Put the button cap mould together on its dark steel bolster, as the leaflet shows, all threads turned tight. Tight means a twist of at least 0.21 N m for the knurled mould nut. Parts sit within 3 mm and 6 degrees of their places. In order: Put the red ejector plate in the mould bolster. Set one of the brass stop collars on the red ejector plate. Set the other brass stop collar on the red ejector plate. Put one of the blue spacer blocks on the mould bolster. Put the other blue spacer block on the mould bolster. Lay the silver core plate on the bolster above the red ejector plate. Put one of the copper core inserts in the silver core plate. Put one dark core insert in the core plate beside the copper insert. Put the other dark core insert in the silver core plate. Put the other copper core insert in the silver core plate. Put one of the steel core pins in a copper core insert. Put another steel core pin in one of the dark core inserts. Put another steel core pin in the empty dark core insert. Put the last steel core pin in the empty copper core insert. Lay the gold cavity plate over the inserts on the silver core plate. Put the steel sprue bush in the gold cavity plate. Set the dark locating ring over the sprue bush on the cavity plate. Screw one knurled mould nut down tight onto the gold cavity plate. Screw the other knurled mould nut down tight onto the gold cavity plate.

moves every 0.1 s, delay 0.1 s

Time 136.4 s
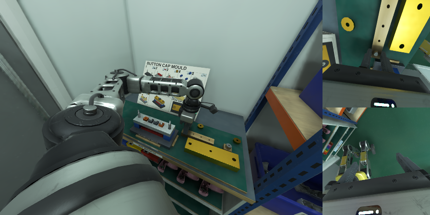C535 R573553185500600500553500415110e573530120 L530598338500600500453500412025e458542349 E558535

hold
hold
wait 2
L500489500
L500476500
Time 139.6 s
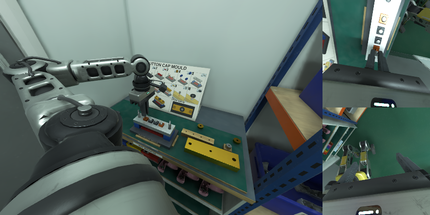C535 R573553185500600500553500415110e573530120 L481579346500600500453500412010e414528321 E558535

hold
L500501500
L500508500e501502501
L500514500e499503500
L500513500
L500508500
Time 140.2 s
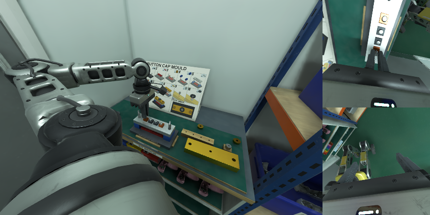C535 R573553185500600500553500415110e573531120 L481583346500600500453500412010e413529321 E558535

hold
L500500500500500500511
hold
hold
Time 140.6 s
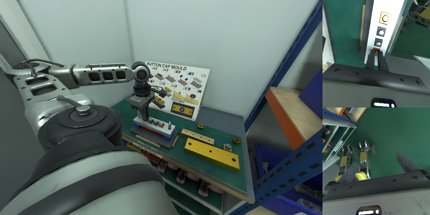C535 R573553185500600500553500415110e573531120 L481585346500600500453500412019e413529321 E558535

hold
L500498500
L502489499
L505479497
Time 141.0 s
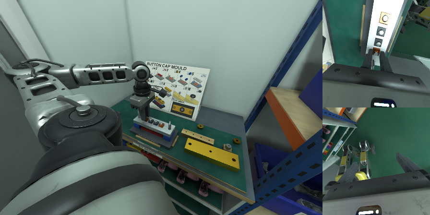C535 R573553185500600500553500415110e573531120 L481584346500600500453500412021e413529321 E558535

L519474490
L534476483500499500500
L547486477
L555496473500499500540
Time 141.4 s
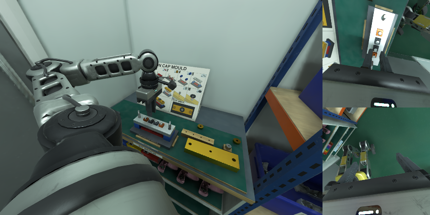C535 R573553185500600500553500415110e573531120 L492574341500600500454500411021e419530328 E558535

L558500470500499500540
L558501470500499500534
L558504470499499500500e573513528
L558510470499499500500e572511519
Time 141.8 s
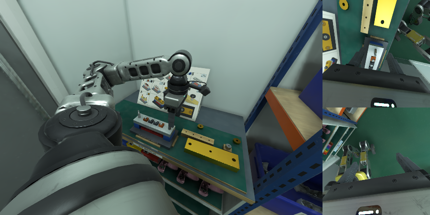C535 R573553185500600500553500415110e573531120 L516574328500600500455500411064e445535345 E558535

L555520472e567513510
L552529473500499499500e562514502
L550535474e555518497
L548535476500499499500
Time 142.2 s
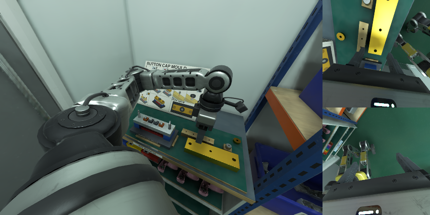C535 R573553185500600500553500415110e573530120 L539583316499600500456500410064e474540350 E558535

L537528481
L525518488
L512509495
hold
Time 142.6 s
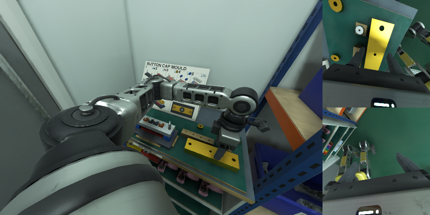C535 R573553185500600500553500415110e573531120 L554594309500600500457500410064e492547347 E558535

L500500500
hold
L500501500
L500507500
L499514500
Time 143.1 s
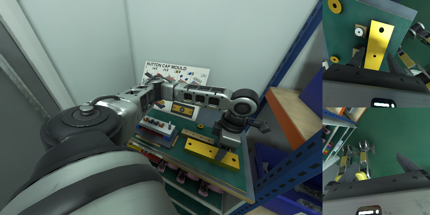C535 R573553185500600500553500415110e573531120 L554594309500600500457500410064e493548346 E558535

L500518501
L500519501
L500515500
L500509500
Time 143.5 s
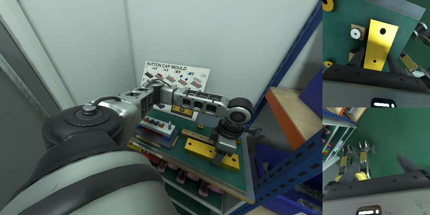C535 R573553185500600500553500415110e573531120 L554602309500600500457500410064e492551346 E558535

L500504500
hold
hold
L500499500500500500460
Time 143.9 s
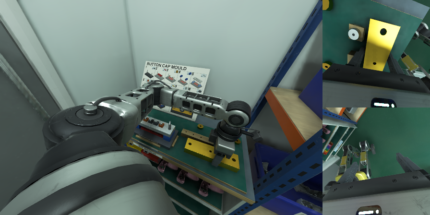C535 R573553185500600500553500415110e573531120 L554604309500600500457500410064e492552346 E558535

L500499500500500500460
L500500500500500500490
L500500500500500500490
L500500500500500500490
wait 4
L500488500
L500475500
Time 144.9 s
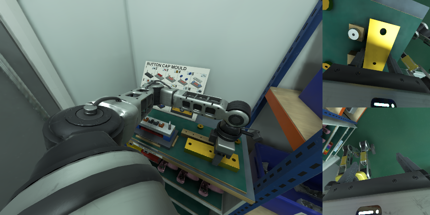C535 R573553185500600500553500415110e573531120 L554604309500600500457500410058e491552346 E558535

L501455500
L498441500e506473503
L490438505e497467505
L477446512e480465508
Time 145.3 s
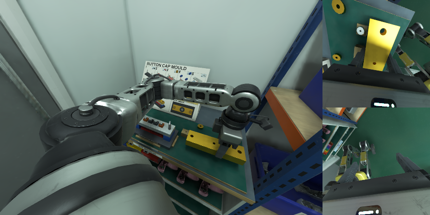C535 R573553185500600500553500415110e573531120 L553587309500600500457500410058e493545347 E558535

L461465520e460476509
L449483526500501500500e442492506
L443494529e432498503
L442497530500501501500e429496495
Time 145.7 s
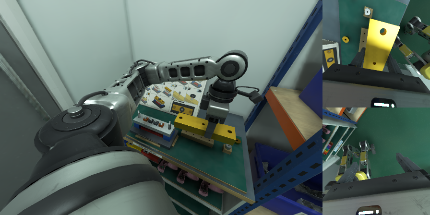C535 R573553185500600500553500415110e573531120 L538572317501600500456500410058e476535350 E558535

L442498529
L442498529501501501500
L443499529501502501500
L447499527
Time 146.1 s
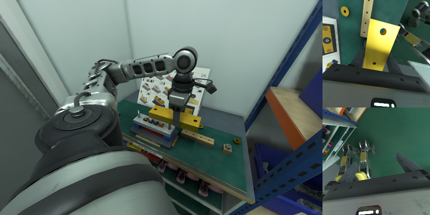C535 R573553185500600500553500415110e573531120 L514572329501600500455500411058e445534345 E558535

L459501521
L474503513
L488502507
hold
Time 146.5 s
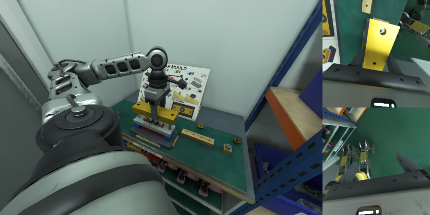C535 R573553185500600500553500415110e573531120 L496573338501600500453500412058e425532334 E558535

hold
hold
L500500500500501501500
L500502501
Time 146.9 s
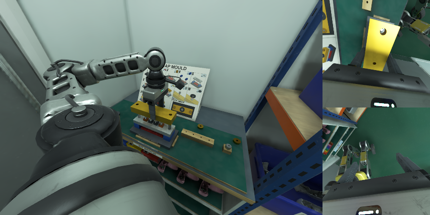C535 R573553185500600500553500415110e573531120 L495573339501600500453500412058e424532333 E558535

L500502501
L500502500
L500503500
L499506500
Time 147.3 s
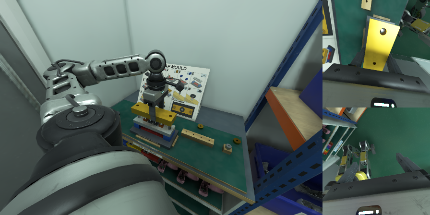C535 R573553185500600500553500415110e573531120 L496575339500600499453500412058e424532333 E558535

L499518500501500501500
L500528499
L500522499
L500510500
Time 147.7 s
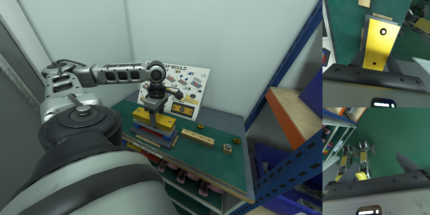C535 R573553185500600500553500415110e573531120 L495585339500600500453500412058e424531332 E558535

hold
hold
hold
L500500500500500500510
L500500500500500500509
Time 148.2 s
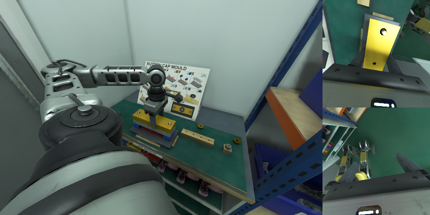C535 R573553185500600500553500415110e573531120 L495586339500600500453500412058e424531332 E558535

hold
hold
L499494500
L500482500
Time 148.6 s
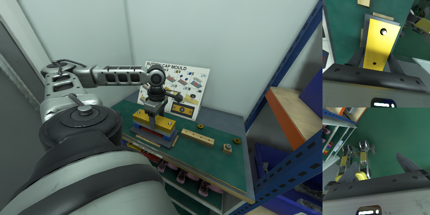C535 R573553185500600500553500415110e573531120 L495586339500600500453500412067e424531332 E558535

L504473499
L510471497
L524478492
L543490487
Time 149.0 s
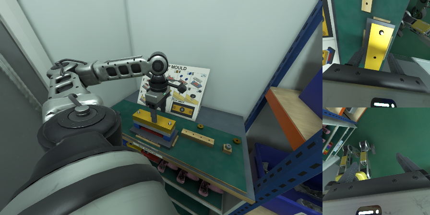C535 R573553185500600500553500415110e573531120 L498575338500600500453500412067e426532334 E558535

L557500483
L563504481
L563509481500500500469e571509521
L562516481
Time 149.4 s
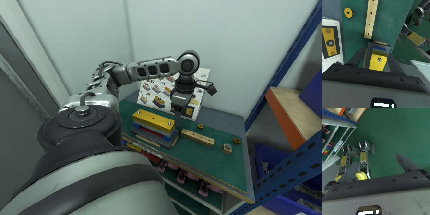C535 R573553185500600500553500415110e573531120 L523575331499600500453500412067e451536347 E558535

L562522481
L561526481
L560526482
L560525482
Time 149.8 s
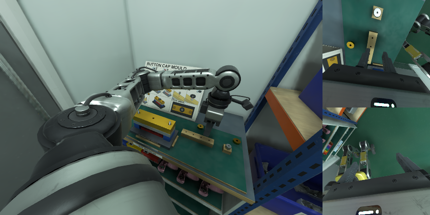C535 R573553185500600500553500415110e573531120 L549584323499600500453499412036e480541350 E558535

L551522484
L536515489
L521508495
hold
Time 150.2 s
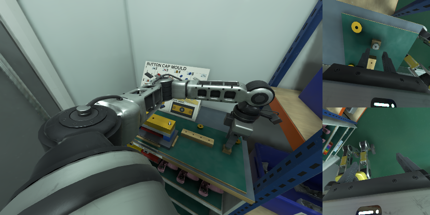C535 R573553185500600500553500415110e573531120 L568592317499600500453499412036e501546344 E558535

hold
L500500501
hold
L500500500
L500504500e499498501
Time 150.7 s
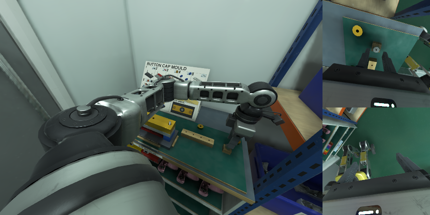C535 R573553185500600500553500415110e573531120 L569592317500600500453500412036e503546343 E558535

L501510500
L501513500
L500514500
L500511500
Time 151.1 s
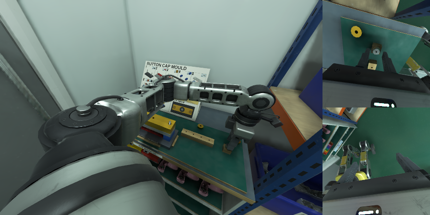C535 R573553185500600500553500415110e573531120 L569596317500600500453500412036e503546343 E558535

L500508500
L500505500
hold
hold
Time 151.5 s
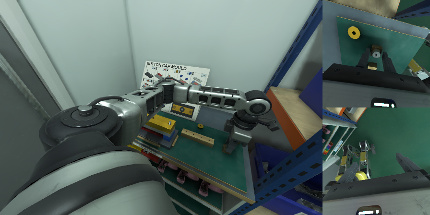C535 R573553185500600500553500415110e573531120 L569599317500600500453500412036e502548343 E558535

L500500500500500500464
hold
hold
hold
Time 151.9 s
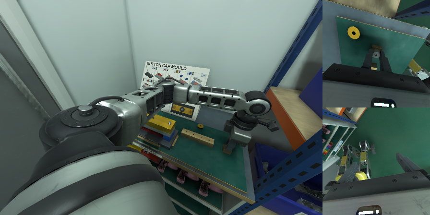C535 R573553185500600500553500415110e573531120 L569599317500600500453500412020e502548343 E558535

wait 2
L500489500
L499476500
L496459502
L490448503
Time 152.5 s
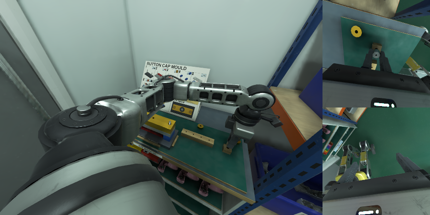C535 R573553185500600500553500415110e573531120 L569593317500600500453500412020e502546343 E558535

L477447507e481473510
L463454511e468470514
L451469516e453479514
L444483518
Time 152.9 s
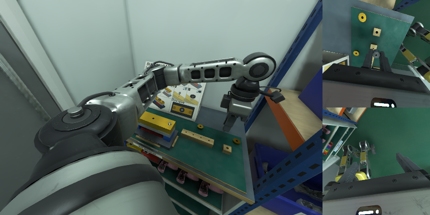C535 R573554185500600500553500415110e573531120 L557572320500600500453501412020e495536347 E558535

L441493519
L440498519
L439501519
L439501519
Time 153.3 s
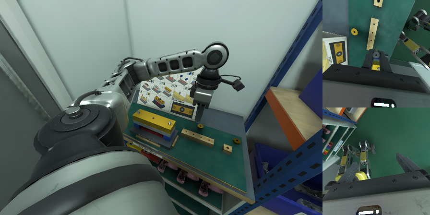C535 R573553185500600500553500415110e573531120 L532569329500600500453500412020e470534350 E558535

L440501519
L440502518
L441505518
L445508517
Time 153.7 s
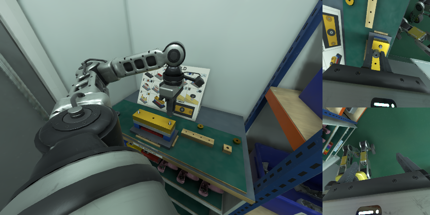C535 R573553185500600500553500415110e573531120 L506569337500600500453500412020e440533343 E558535

L459511513
L475512508
L489508504
L497503501
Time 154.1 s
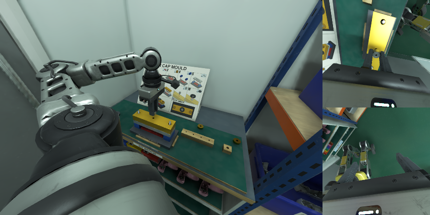C535 R573553185500600500553500415110e573531120 L491574342500600500453500412020e422532330 E558535

hold
hold
L500501500
L500503501
L500504501
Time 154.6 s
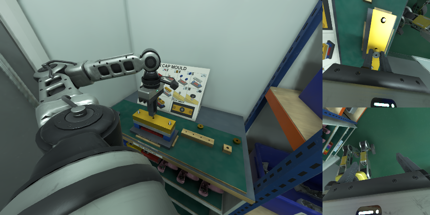C535 R573553185500600500553500415110e573531120 L491575342500600500453500412020e421532330 E558535

L500505500
L500507499
L500508500
L500505500
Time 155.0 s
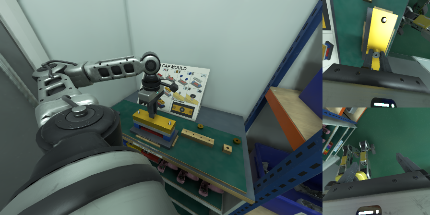C535 R573553185500600500553500415110e573531120 L491577342500600500453500412020e420531329 E558535

L500503500
hold
hold
L500508500
L500513500
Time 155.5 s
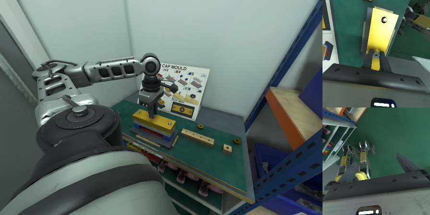C535 R573553185500600500553500415110e573531120 L491578342500600500453500412020e420531329 E558535

L500515500
L500515500
L499514500
L499510500
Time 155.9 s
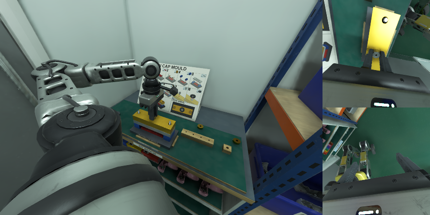C535 R573553185500600500553500415110e573531121 L491580342500600501453501412020e420531329 E558535

L499506500
L499502500
L499501500
hold
